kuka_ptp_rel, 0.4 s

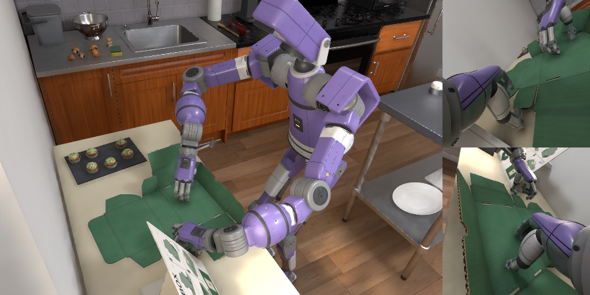R joints 90 38 -89 99 56 -44 23, 513 -36 867, 1 0 -100, 69 73 1, 59, tips 14 8 124, 20 83 125, 4 81 125, -12 84 122. L joints 67 24 -22 51 88 -64 -74, 635 163 865, 19 -33 -92, -45 80 -38, 30, tips 14 -16 107, 16 -77 107, 6 -44 74, -10 -41 66. Torso joints 457. Base. Camera 947 782 1772, -46 -65 -60, -84 54 5

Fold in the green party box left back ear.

R: PTP_REL {A1 0.00, A2 -0.01, A3 0.00, A4 -0.07, A5 0.07, A6 0.04, A7 -0.08}
R: GRIP(44.5)
R: SET_thumb({thumb_x 0.0, thumb_y 1.0, thumb_z 0.0})
L: PTP_REL {A1 -2.80, A2 -0.58, A3 5.14, A4 2.72, A5 5.93, A6 -0.21, A7 -3.65}
L: GRIP(27.5)
L: SET_thumb({thumb_x 1.5, thumb_y -0.3, thumb_z -0.2})
